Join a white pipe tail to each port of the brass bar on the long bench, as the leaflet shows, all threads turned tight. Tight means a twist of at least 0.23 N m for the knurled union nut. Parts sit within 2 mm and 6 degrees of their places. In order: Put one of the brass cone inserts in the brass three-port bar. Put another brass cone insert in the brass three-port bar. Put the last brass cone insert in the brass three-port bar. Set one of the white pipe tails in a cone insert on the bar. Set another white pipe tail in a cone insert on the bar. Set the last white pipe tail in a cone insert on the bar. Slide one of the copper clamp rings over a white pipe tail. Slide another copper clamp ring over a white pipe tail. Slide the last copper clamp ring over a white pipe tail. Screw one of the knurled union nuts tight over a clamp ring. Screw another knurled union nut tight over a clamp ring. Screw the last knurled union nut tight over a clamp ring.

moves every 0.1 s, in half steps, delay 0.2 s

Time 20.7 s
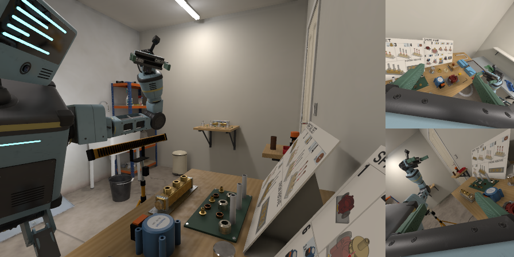C507 R413513331565508576568539438110e340576286 L465466422532530410409484462110e449520504

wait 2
L502502500
hold
L506506498500498502500
L508508496500498504500
L510510496502498504500
L510510496502496504500
L512512494502496506500
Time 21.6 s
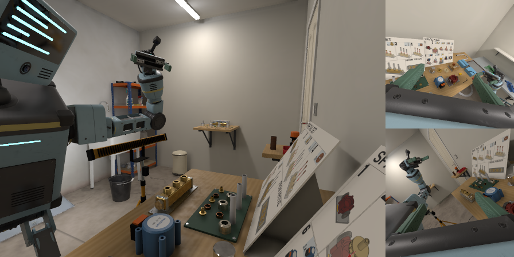C507 R413513331565508576568539438110e340576286 L466467422532530410409482461110e449520504

L514516494502496506500
L518518494502496506500
L518520492502494508500
L520522490502494508500
Re500500500 L520524490502494508500e508510494
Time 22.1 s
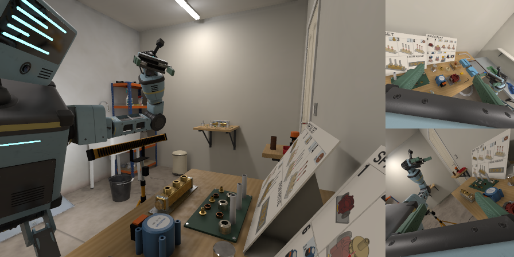C507 R413513331565508576568539438110e340576286 L469470420534534412412479458110e449521503

Re500500500 L520526490502494508500e510510492
L522528488502494510500e508508492
Re500500500 L522532484504494510500e508508494
L522532484504492510500e506506494
L520532484504494510500e510506494
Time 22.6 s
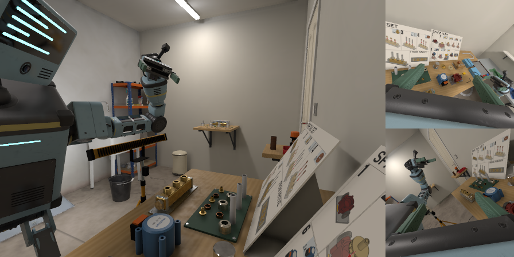C507 R413513331565508576568539438110e340576286 L475477417536538415416473453110e450523502

L522536482504494510500e510506492
L522536480504494510500e510506492
Re500500498 L520536480506492510500e510506490
L518538478506494510500e512506490
L516540476506494510500e512506490
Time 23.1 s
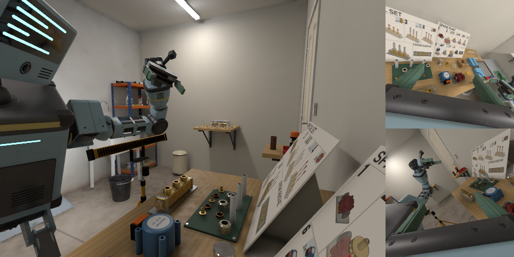C507 R413513331565508576568539438110e340576286 L481486412537545419422468446110e452525500

L516540476506494510500e512502488
L514540474506494508500e512504488
L514542474508494508500e512504490
L511542472508494508500e514500486
L509540472508494506500e514502486
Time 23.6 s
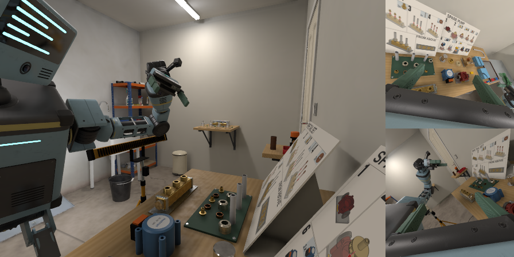C507 R413513331565508576568539438110e340575286 L485497406537553424428464440110e455526497

L509540472508494506500e512496488
L508540474510494506500e514498486
L506540474510494504500e512494488
L504542474510496504500e512496486
L504540476510494504500e512494488
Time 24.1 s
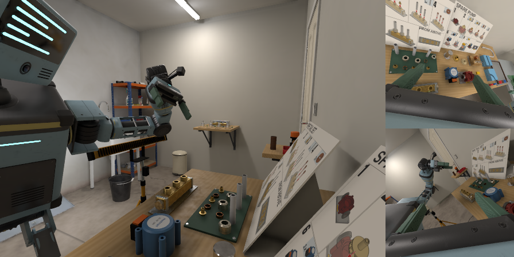C507 R413513331565508576568539438110e340575286 L487508399538562431434466433110e459526493

L504538476510494504500e512492488
L502536478510494502500e512492486
L500536480510496500500e510490488
L502536482510496500500e510488488
L502534484510494500500e510488488
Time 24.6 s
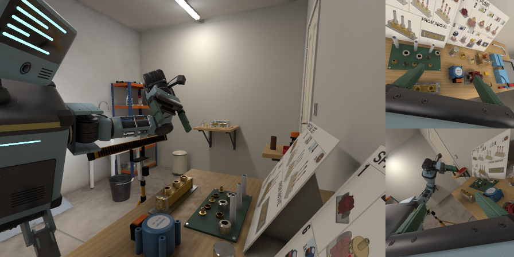C507 R413513331565508576568539438110e340575286 L488518392540569439439470427110e462524489

Re500500500 L502534486510494500500e508488488
L502532488510494498500e508488490
Re498500500 L502530490510494498500e506486490
L502528492510494498500e504486490
L502526496510494498500e502488494
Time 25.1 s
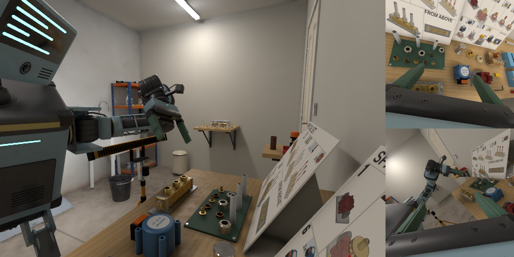C507 R413513331565508576568539438110e340575286 L489528388543574448442478421110e464521486

Re502498498 L502524498508496496500e502486494
L502524498508496496500e502488494
L502522500508494496500e502486492
L504520502508494496500e502486492
L506518504508494498500e500484498
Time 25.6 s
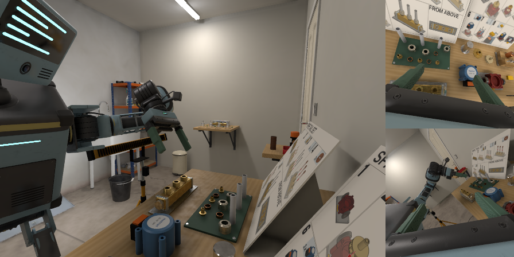C507 R413513331565508576568539438110e340575286 L489535387548576456446486417110e465517484

L504518504506496498500e498484500
L504516504506496496500e500490498
L504514504506496496500e500488498
L504512506506496498500e500490498
L504510506504496498500e500494496
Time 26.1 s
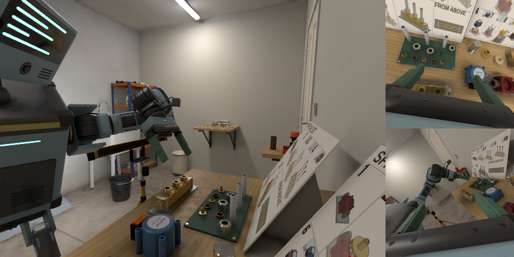C507 R413513331565508576568539438110e340575286 L490540388552577464449493414110e465514483

L504510506504496498500e500494498
L502508504504498498500e498488500
L502506504504498498500
L502506504502498498500
hold
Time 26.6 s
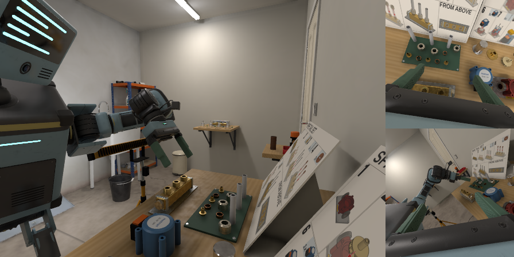C507 R413513331565508576568539438110e340575286 L491543389555578469452498412110e465511482

L502502502
hold
hold
R486500482 L506518498502498500460
R467500461 L516536494502498500460
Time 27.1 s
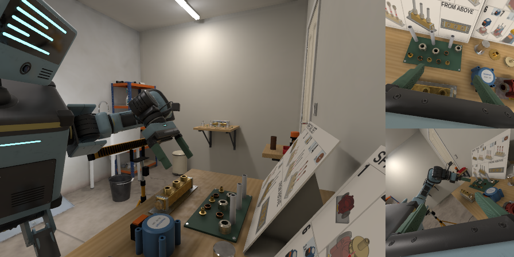C507 R413513331565508576568539438110e340575286 L492544390556577470453499412110e465511482

R449502435 L524558488500500500460
R439502421e448504485 L528570485500500498460e508512490
R443500431 L524568490500500498460
R459500451 L516552492500500498460
R480500474 L514542494500500500471
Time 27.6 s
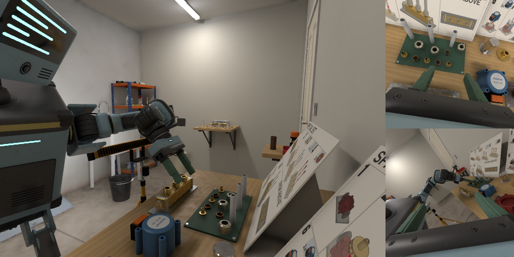C507 R401513317565508575568539437110e331576283 L497557387557577471454501411058e466514480

R494500492 L520534492
L524530490
L520528490
L512516494
hold
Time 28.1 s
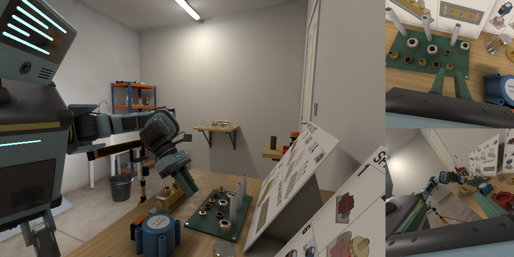C507 R397513312565508576568539438110e326576282 L502567385557577471454501411022e468516478

L500500500
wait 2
L508508496
L516518492
L522530488
L526534488e508502482
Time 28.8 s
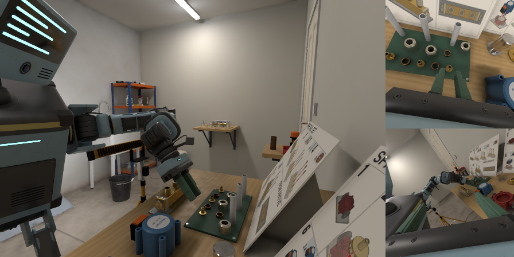C507 R397513312565508576568539438110e326576282 L503569384557577471454501411022e469517476

L522530488
L516520492
L508510496
L502504500498500500500
L500500500
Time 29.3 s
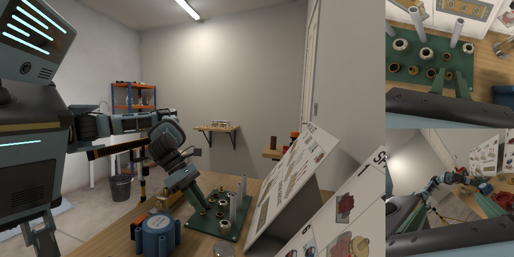C507 R397513312565508576568539438110e326576282 L509576381557577471454501411022e470518472

hold
hold
hold
L500500500500500500485
hold
hold
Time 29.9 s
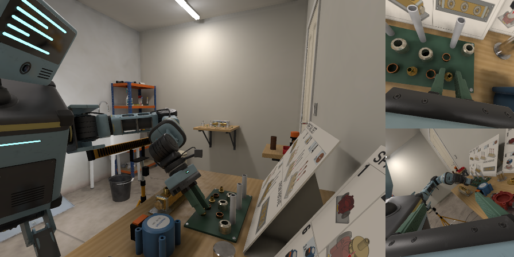C507 R397513312565508576568539438110e326576282 L509577381557577470454500411022e470518472

hold
L498490502
L492474504500502500497
L476458510500510500497
L452448521500520500497
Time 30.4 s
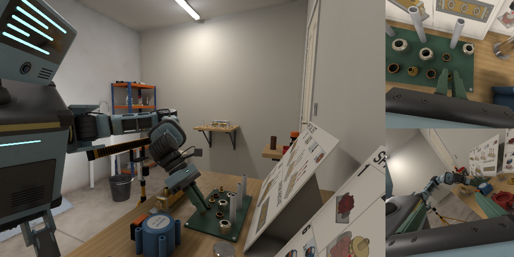C507 R397513312565508576568539438110e326576282 L509575381557577470454500411010e470518472

L437446531500528500497
L429450535502534500497
L425460535502534500497
L423470535500532500497
L435486531500526500497
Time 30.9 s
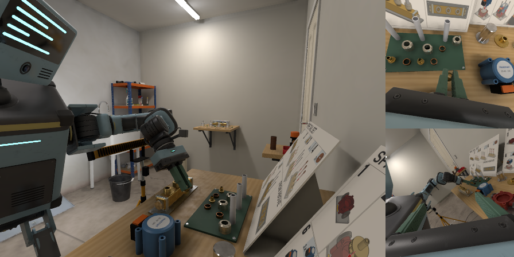C507 R397513312565508576568539438110e326576282 L494562388549577459435501424010e464518486

L456506521500516500497
R500500500 L476514510500506502497
L492510504500502502497
L498502500500500500497
L500500500500500500497
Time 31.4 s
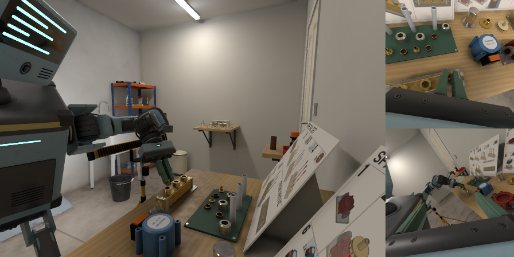C507 R397513312565508576568539438110e326576282 L482561394541577451424500435010e455523497

L500500500500500500497
L502500500500500500497
L500500500500500500497
L500500500500500500497
L500500500500500500497
L500502500500500500497
L498506500500500500497
L496508502500500500497
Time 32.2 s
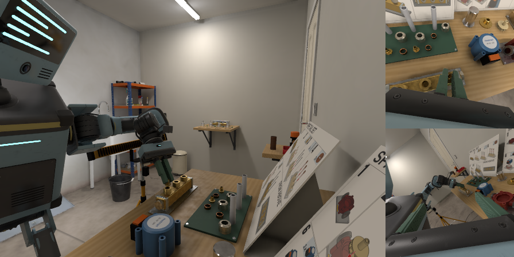C507 R397513312565508576568539438110e326576282 L482561394541577451423500436010e455523498

L498508502500500500497
L500508500500500500497
L500510500500500500497
L500508500500500500497
L500502500500500500497
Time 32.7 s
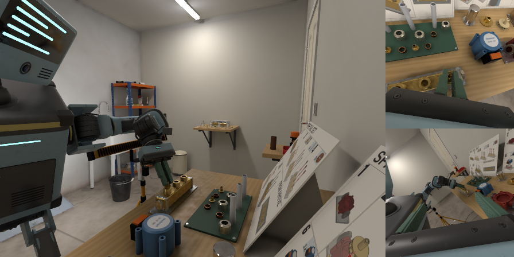C507 R397513313565508576568539438110e326576282 L481563394541577451423500436010e455523498

L500500500500500500497
L500500500500500500497
L500500500500500500497
L500500500500500500512
hold
hold
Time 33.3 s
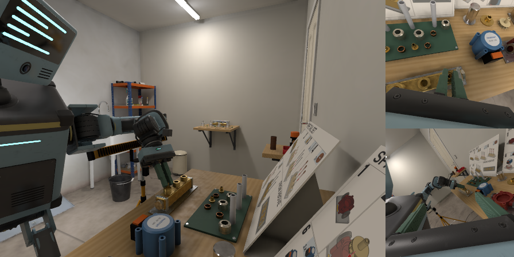C507 R397513312565508576568539438110e326576282 L481564394541577451423500436010e455524498

hold
L502492500
L504476500
L516470506500494500500
L538478511500484500500
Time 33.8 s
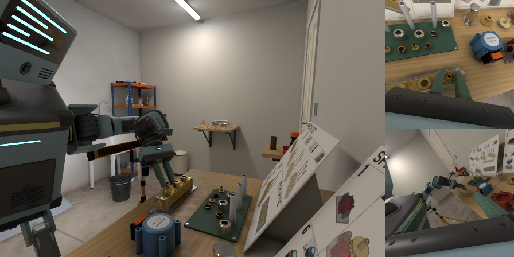C507 R397513312565508576568539438110e326576282 L482563394541577451423500436022e455523498

L554490517500474500500
L562504519500466500500
L562514519500462500500
Re500500500 L558518519500462500500e518488480
L558520517500464500500
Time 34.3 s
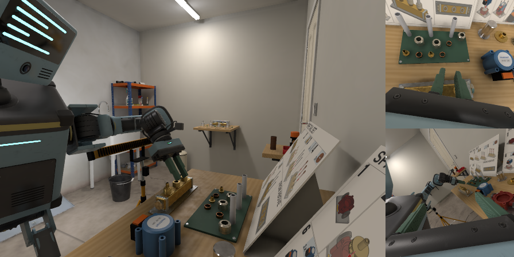C507 R397513313565508576568539438110e326576282 L494560398551577461439500421022e456522496

L558524515500464500500
L552530511500470500500
L540528505500480498500
L526520502
L510508500500498500500
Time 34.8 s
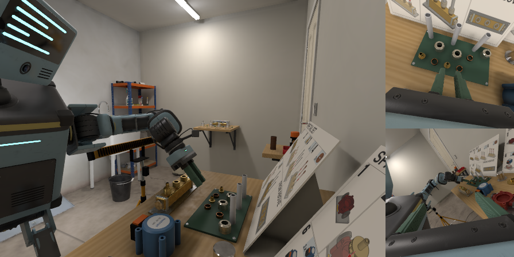C507 R397513312565508576568539438110e326576282 L509566401560577478465500406022e461520490

hold
hold
hold
L508510498
L516520494
L524530492
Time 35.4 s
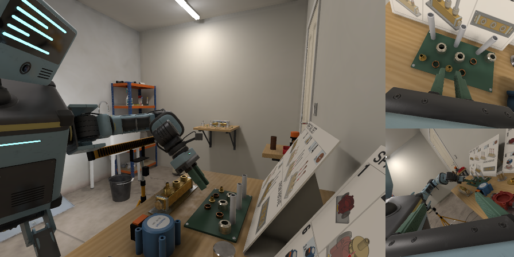C507 R397513312565508576568539438110e326576282 L511568401561577479468500405022e462520488

L526534492
L524530492
L516522494
L508512498
hold
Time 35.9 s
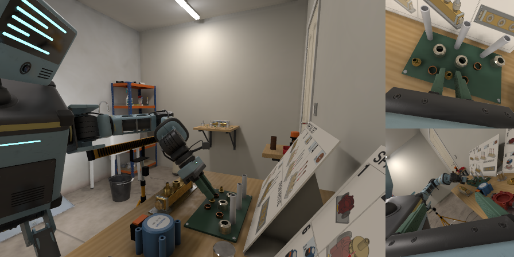C507 R397513312565508576568539438110e326576282 L517576399560577479468500405022e465521484

L500500500
hold
L500500500500500500486
L500500500
hold
L500500500500500500496
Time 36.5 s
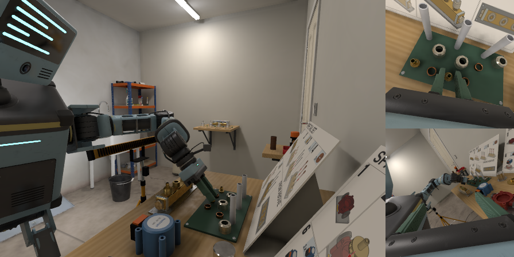C507 R397513312565508576568539438110e326576282 L518577399560577479468500405021e465521484

hold
hold
L500496500
L494484502500498500500
Re500500500 L486468504500496500504e496486504
L462452511500488500500
